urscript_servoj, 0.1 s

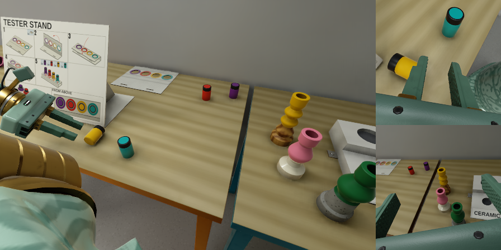R joints 111 48 -34 137 -123 91 18, 427 -95 381, 65 69 -31, 74 -67 5, 110. L joints -43 27 92 117 -101 122 -106, 203 506 80, 60 -47 -65, -62 -78 -2, 29. Torso joints 174. Base. Head 49 41. Camera 200 63 392, 50 56 -66, 75 -66 0
servoj([1.9371, 0.8446, -0.5985, 2.3940, -2.1414, 1.5964, 0.3169]) # right
rq_move(0) # right
servoj([-0.7451, 0.4778, 1.6058, 2.0369, -1.7673, 2.1258, -1.8496]) # left
rq_move(188) # left
set_torso([0.174])
set_base([0.000, 0.000, 0.0000])
set_head([0.8500, 0.7208])

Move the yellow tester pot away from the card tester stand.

servoj([-0.7337, 0.4702, 1.6208, 2.0755, -1.8029, 2.1001, -1.7323]) # left
rq_move(175) # left
set_base([0.000, 0.000, -0.0005])
